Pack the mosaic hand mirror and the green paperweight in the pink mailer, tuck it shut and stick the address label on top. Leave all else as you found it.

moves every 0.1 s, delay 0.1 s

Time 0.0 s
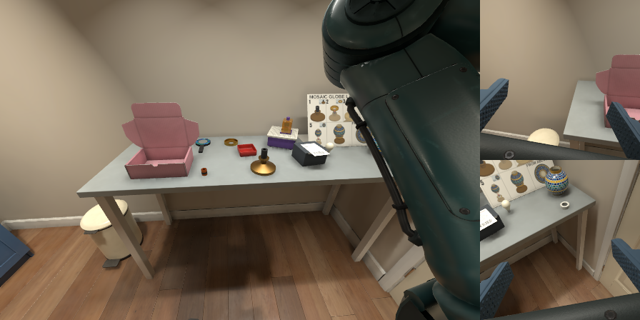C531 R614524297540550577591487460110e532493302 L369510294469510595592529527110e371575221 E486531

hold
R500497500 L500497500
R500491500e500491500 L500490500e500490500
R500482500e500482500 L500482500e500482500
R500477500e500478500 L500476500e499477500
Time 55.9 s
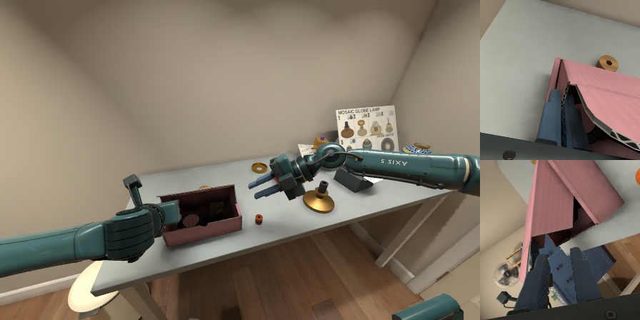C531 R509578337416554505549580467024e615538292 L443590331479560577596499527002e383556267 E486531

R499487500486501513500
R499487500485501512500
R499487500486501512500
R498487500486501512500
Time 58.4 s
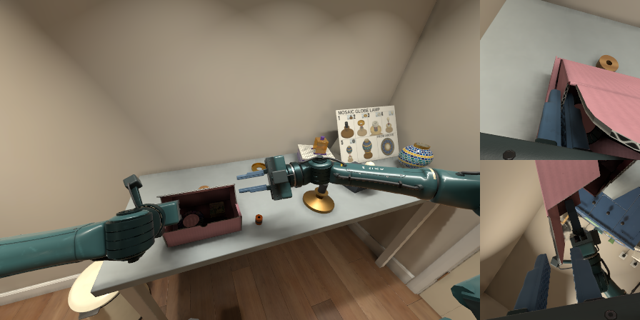C531 R498571335402517495517575435024e612547297 L443591331479560577596499527002e383556267 E486531

R485503499
R489502500
hold
R499501501
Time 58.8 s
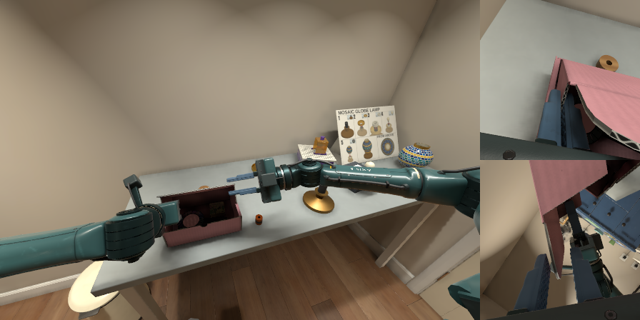C531 R491572334402517495517575436024e608548300 L443591331479560577596499527002e383556267 E486531

hold
hold
R500500501500500500476
hold
hold
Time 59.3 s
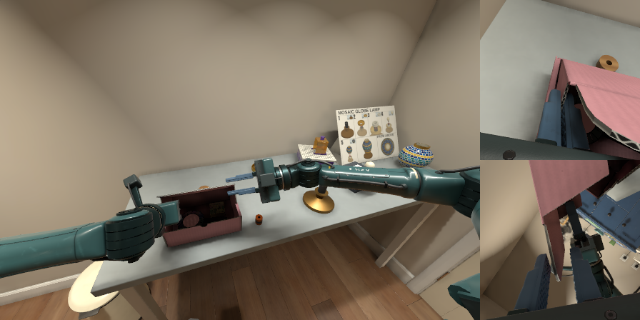C531 R491572334402517495516575436019e608548301 L443591331479560577596499527002e383556267 E486531

hold
R500501500
hold
hold
hold
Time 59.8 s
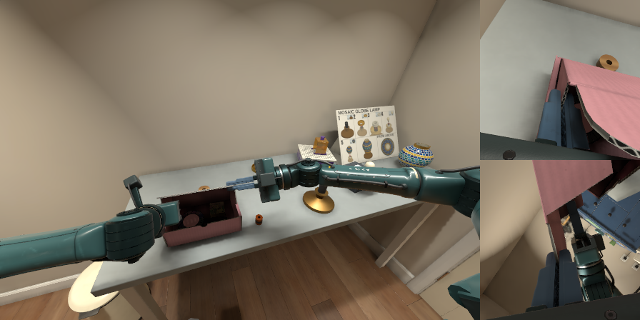C531 R491572334402517495516575436002e608548301 L444591331479560577596499527002e383556267 E486531

L500500501500500500500
hold
L500500501
hold
L500500500500500500516
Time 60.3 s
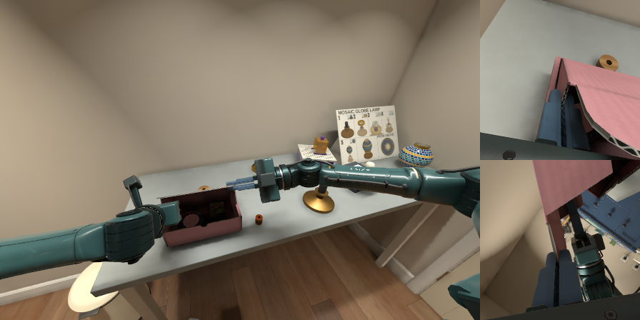C531 R491572334402517495516575436002e608548300 L444591331479560577596499527002e383556267 E486531

hold
hold
hold
L500500499499500500500
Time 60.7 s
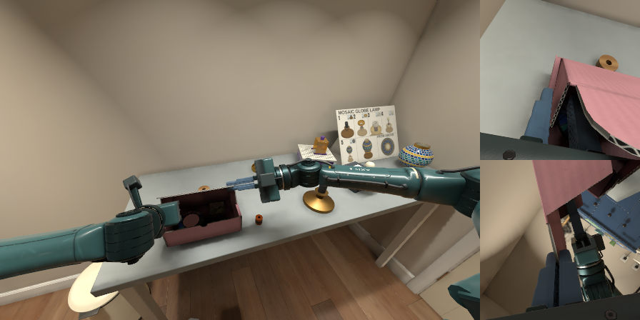C531 R491572334402517495516575436002e608548300 L444591331479560577596499527018e383557267 E486531

L501499496498500500500
L502495492497501500500
L503489486498502500500
L499487483500504500500
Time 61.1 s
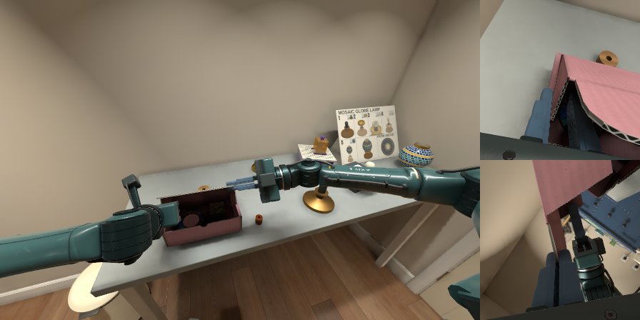C531 R491572334402517495516575436002e608548300 L444589328480562576597500526018e383556267 E486531

L492490484500508501500
L484494487499512501500
L478497490499516500500
R500503499501500500500 L475499495499519500500
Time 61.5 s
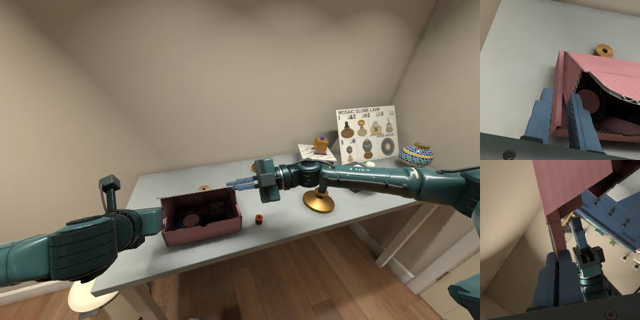C531 R491572334402517495516575436002e608548300 L440585322490562577599501512018e376553257 E486531

R501508495505500501500 L477499501499519501500
R502514491509500503500 L480496508499519501500
R503520488513500504500 L482494515499519500500
R503525487516500505500 L484494520500519500500
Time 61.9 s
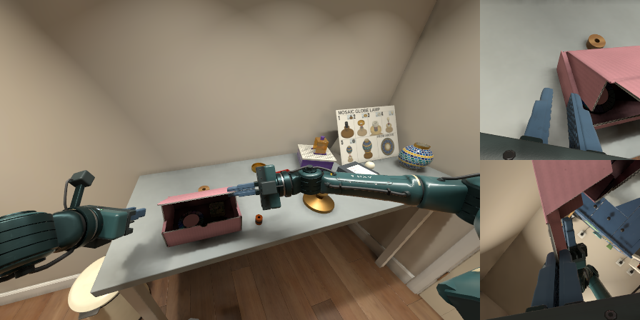C531 R492576331401515497514582444002e609551299 L430584323512564576599501484018e366548235 E486531

R503528487517501505500 L487496523500520500500
R503528489518501505500 L490500524499520501500e500493504
R503528491517501505500 L493505525499519501500e502494513
R502524494515501504500 L496511524499519501500
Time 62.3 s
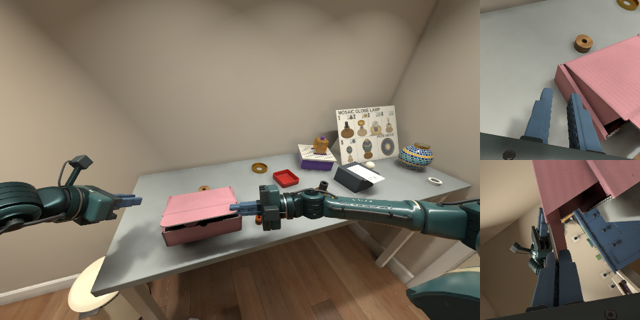C531 R493587326400509500509594468002e612561294 L425584333533565569590501457018e366545231 E486531

R501516497509500503500 L498515524500519501500
R501505500502500501500 L498516524500520501500
R500491504493500499500 L498516524499520500500
R498480507487500497500 L499516523499519500500
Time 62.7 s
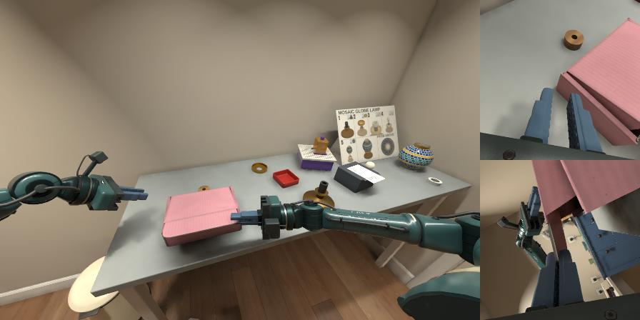C531 R493592324400507500506597477002e611568291 L423590344550566556574501433018e368547241 E486531

R497475509483500496500 L502515522500519501500
R497473511482500495500 L504515520500519501500
R497473513482500495500 L507515518500519501500
R496475515482500496500 L508514517500519501500
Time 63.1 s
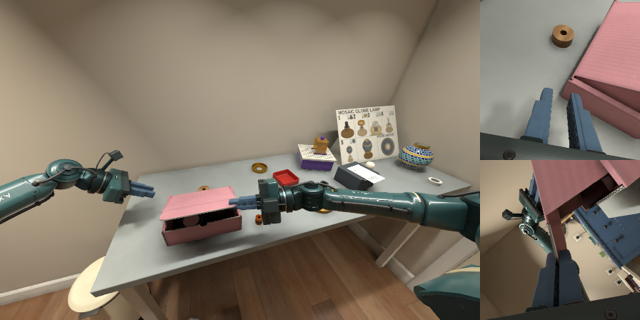C531 R492581329401513498512588454002e611558295 L424596353564566539552500415018e375554255 E486531

R496477516482500496500 L509513516499518501500
R496480515484500496500 L508511513499515501500
R497486511488500497500 L506508509500511500500
R498492506493500498500 L503505505500507500500
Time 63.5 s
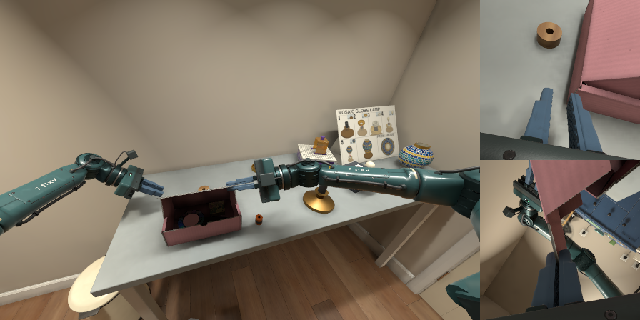C531 R491572335402518494517573434002e608548300 L428601359571567521529499404018e387557271 E486531

R499496502
L500500501
hold
hold
hold
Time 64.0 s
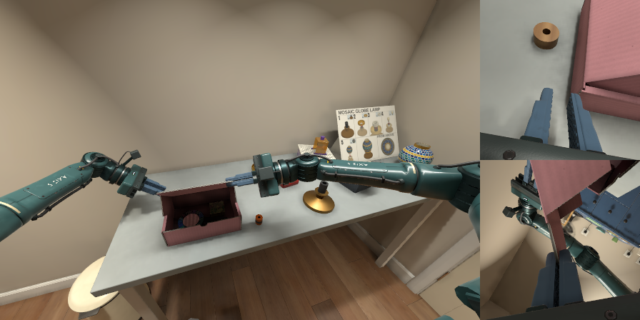C531 R490570336402519494518570431002e607546302 L429602360572567518525499403018e392558275 E486531

hold
R500500499
hold
hold
R500500499
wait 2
L501502500501500500482
L503505501501501501500
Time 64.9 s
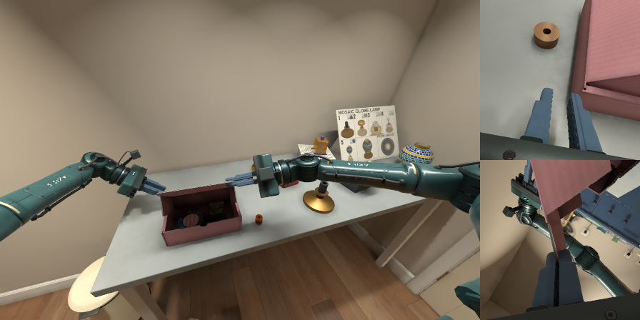C531 R490570336402519494517570431002e607546301 L429602360572567518525499403018e392558275 E486531

L509510502
L515513503
L518515504
L518514504
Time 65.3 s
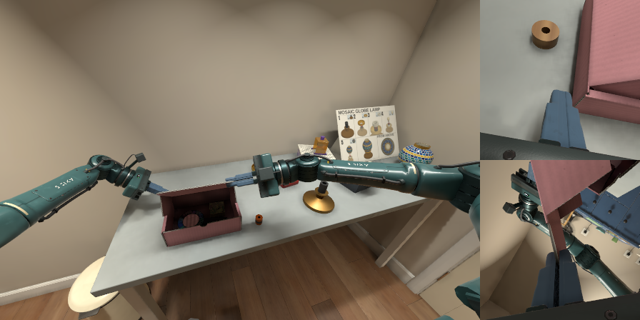C531 R490570336402519494518570431002e607546301 L432606360572567518524500403000e393559276 E486531

R500501499503500501500 L515512502
R500502498507500502500 L512509501
R500503498513500504500 L508506499
R499504498517500505500 L504503498
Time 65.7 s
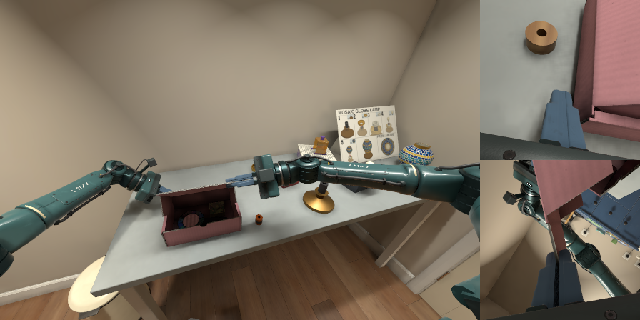C531 R490571335402518495517573434002e608547301 L439611362572567518524500403000e396562277 E486531

R499504498518500505500 L501501498
R500504498518500505500
R501504498519501505500
R501504499519501506500e501515495
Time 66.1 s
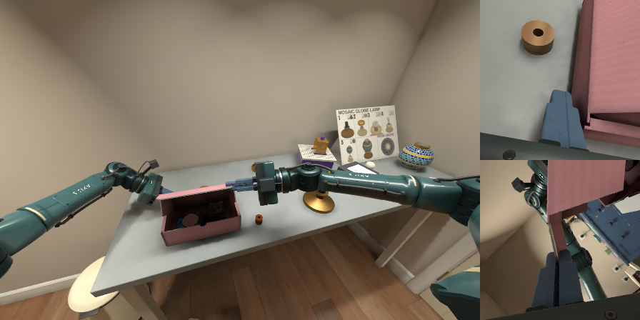C531 R490573334401512498512588455002e609554299 L440612361572567518524500403000e396563277 E486531

R500504500519500506500
R500504500520500505500
R500504500520501505500
R500505501520501506500
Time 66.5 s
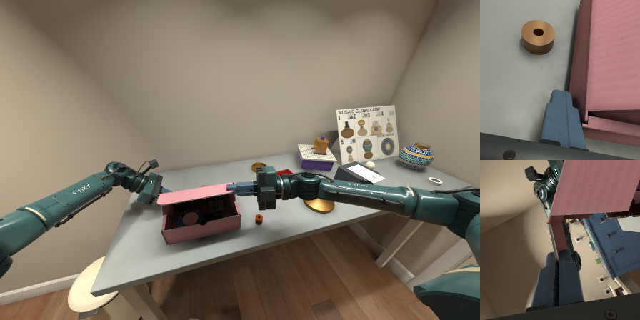C531 R491575334400506500505598481002e609560297 L440612361572567518524500403000e396562277 E486531

R500505501519501506500
R500505502519501506500
R500504502519501506500
R499504502519502506500
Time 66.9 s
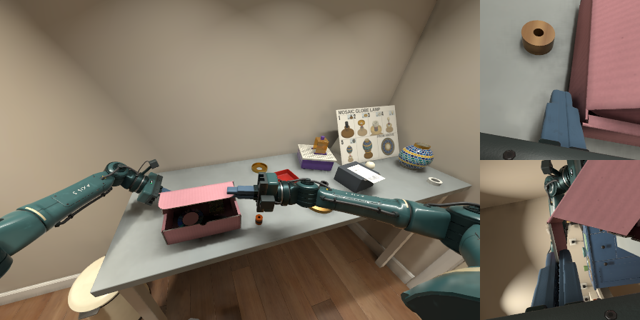C531 R491577334400498500498600508002e608567295 L440612361572567518524501403000e396562277 E486531

R499504503519502505500
R499505504519501505500
R499505504519501506500
R499504504519501506500
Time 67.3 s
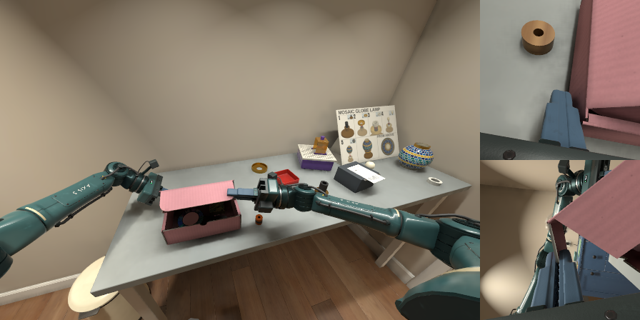C531 R490580335400491499491593535002e606574293 L440612361572567518524501403000e396562277 E486531

R499503503515501505500e494510499
R499502502511501504500
R499500501506501502500
hold
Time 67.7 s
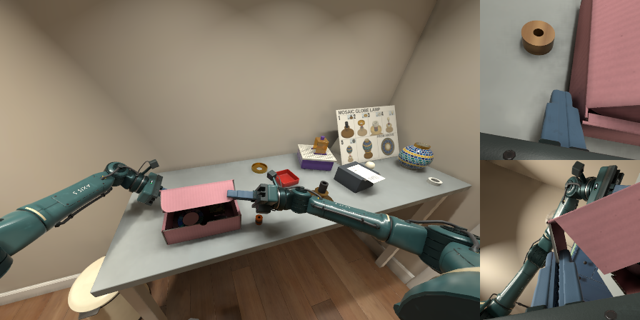C531 R490582336401486496486582555002e603579293 L440612361572567518524501403000e396563277 E486531

R500499500
hold
R500499500500501501524
R500498499498501501500
R501496498495501500500 L500500500
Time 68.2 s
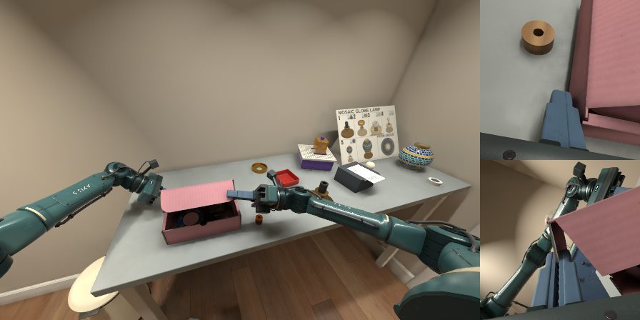C531 R490581336401486496486582556002e603579293 L440612361572567518524500403000e396563277 E486531

R503493497490500499500
R506491496487500498500
R512492495485500497500
R520494496485500496500
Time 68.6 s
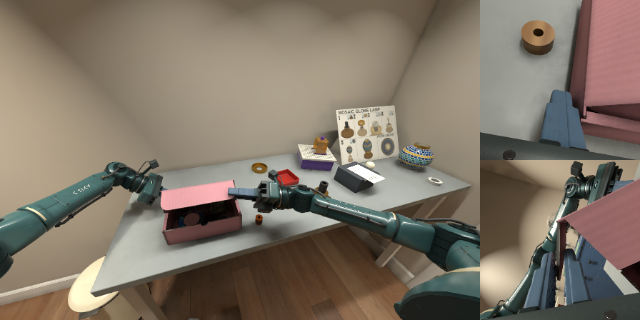C531 R491579335401488499489589544016e606576293 L440612361572567518524500403000e396563277 E486531

R524492498490501494500
R523488499496501492500
R515483499502500489500
R506480499507500486500
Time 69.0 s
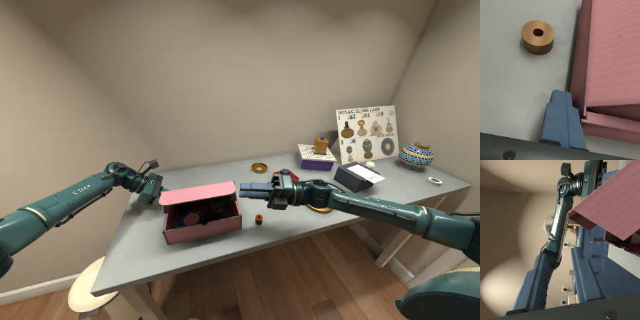C531 R500575334400497502498595530026e614565288 L440612361572567518524500403000e396563277 E486531

R497481498509501485500
R489485497510501485500
R481490495510501485500
R476494494510501485500
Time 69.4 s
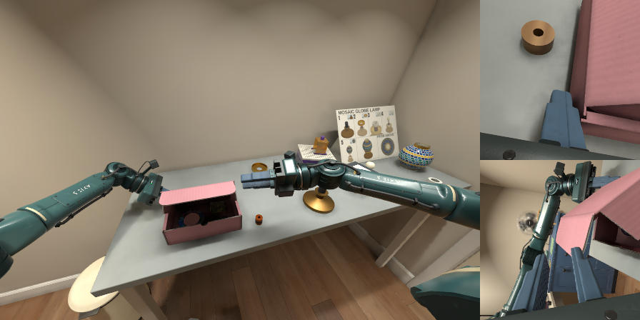C531 R500567333402518504518589541026e616554290 L440612361572567518524500403000e396563277 E486531

R474496493510501485500
R473497493510501485500
R473497493510501485500
R474497493510501484500
